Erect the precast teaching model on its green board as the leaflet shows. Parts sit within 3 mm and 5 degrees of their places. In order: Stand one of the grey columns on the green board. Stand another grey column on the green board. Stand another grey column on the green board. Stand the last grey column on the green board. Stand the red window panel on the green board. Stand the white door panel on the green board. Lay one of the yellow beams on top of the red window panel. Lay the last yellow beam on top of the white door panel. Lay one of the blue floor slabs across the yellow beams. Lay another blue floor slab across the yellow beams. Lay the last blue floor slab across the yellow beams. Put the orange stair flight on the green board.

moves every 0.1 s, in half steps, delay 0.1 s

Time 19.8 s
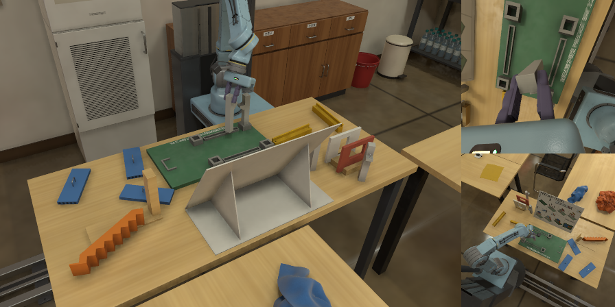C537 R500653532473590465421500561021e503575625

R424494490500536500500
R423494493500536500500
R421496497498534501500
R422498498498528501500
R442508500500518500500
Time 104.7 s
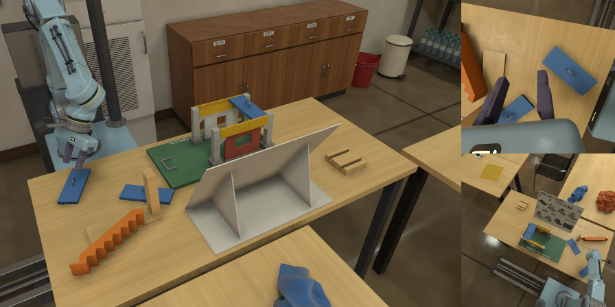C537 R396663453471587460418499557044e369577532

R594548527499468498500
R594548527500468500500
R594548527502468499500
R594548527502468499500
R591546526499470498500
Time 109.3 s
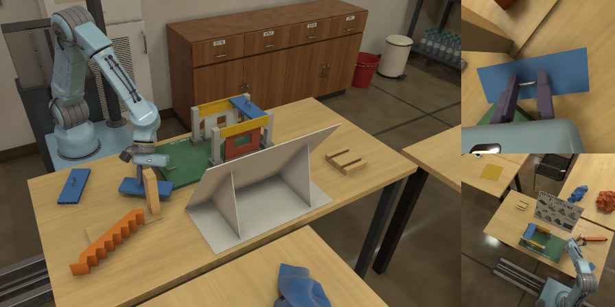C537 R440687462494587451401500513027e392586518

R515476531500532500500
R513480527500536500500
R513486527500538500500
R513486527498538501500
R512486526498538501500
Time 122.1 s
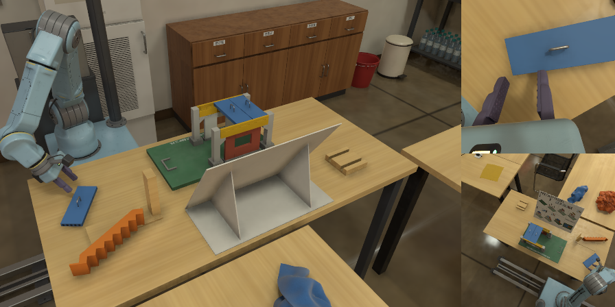C537 R389690453550587502505500400044e386589507

R525500447
R517500465
R508498483
hold
hold
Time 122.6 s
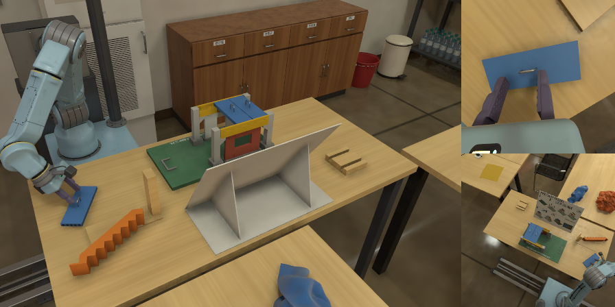C537 R393690444550587502504500400044e389593503

hold
R506512501
R511524502498502501493
R514526503
R511520505
R507510503
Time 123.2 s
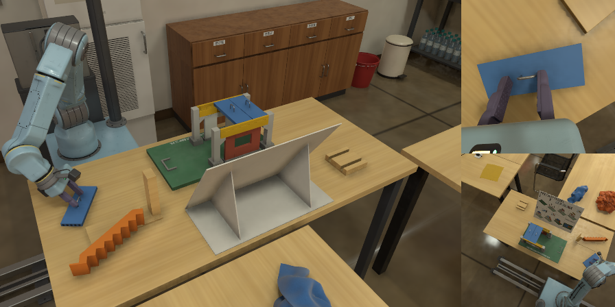C537 R395695445549587500503499400037e392595501

hold
R500500500
R500500500501500502481
hold
R500500500500500500500
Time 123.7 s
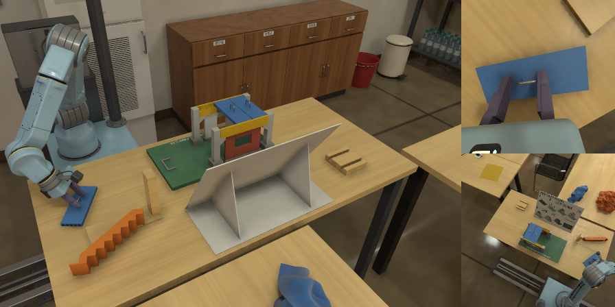C537 R396696445549587501503499400037e392595501

hold
hold
hold
hold
R500494500
R500486500
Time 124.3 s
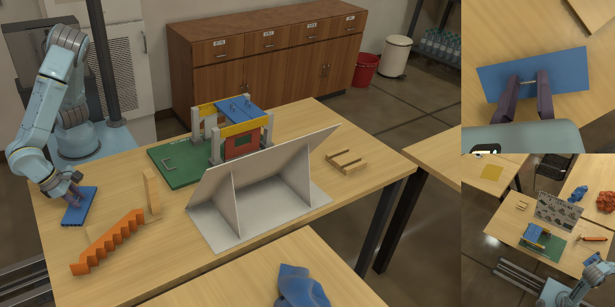C537 R396695445549587501503499400026e392595501

R500476500
R500474500
R500482500
hold
hold
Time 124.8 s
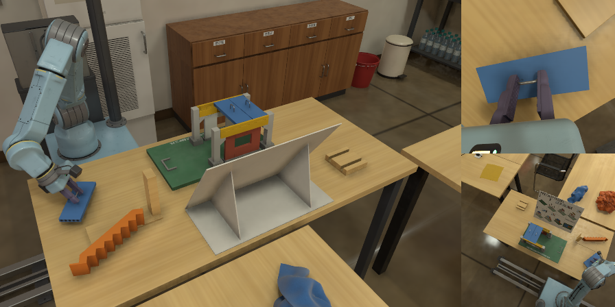C537 R396691445549587501503499400026e391592504

hold
R502482503e503494512
R511466509
R536458526500496500500
R559460542500492500500
R576462553500490500500
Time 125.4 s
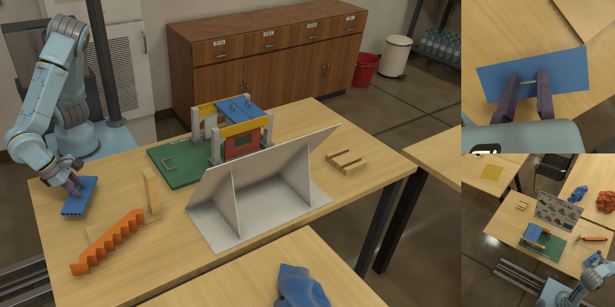C537 R400685448549587501504499400026e391589510

R583462558502488499500
R585462559502486499500
R585462559500486500500
R586462561500486500500
R586462558502486499500
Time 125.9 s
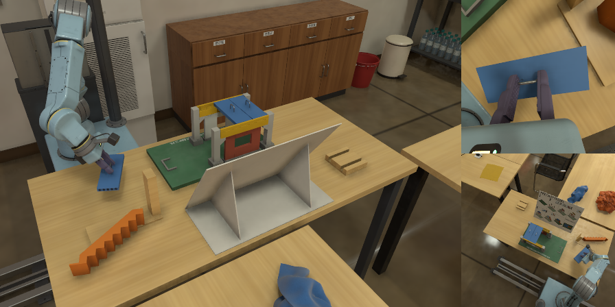C537 R422674463548587507515499401026e389583527

R585462559502486499500e500492543
R585462559500488500500
R587462560500486500500
R585462556500486500500
R585462559500486500500
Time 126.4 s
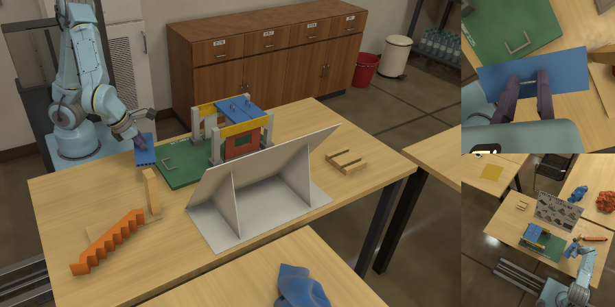C537 R445664480547587513527499404026e389580538

R585460559501488497500
R585462559501488497500
R586462558500486500500
R585462556500486500500
R586462558500488500500e539514522
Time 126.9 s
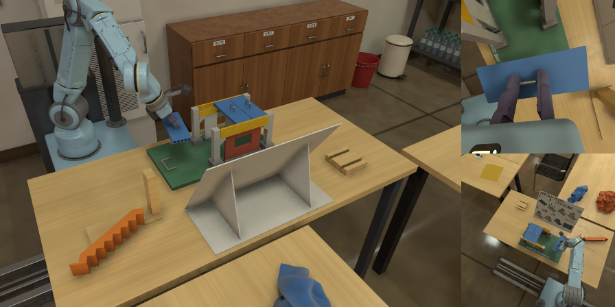C537 R468654496546587518539499408026e393581544

R586464561500488500500e544518524
R585472559500486500500
R581482554501488497500
R572496548501490497500
R548514533
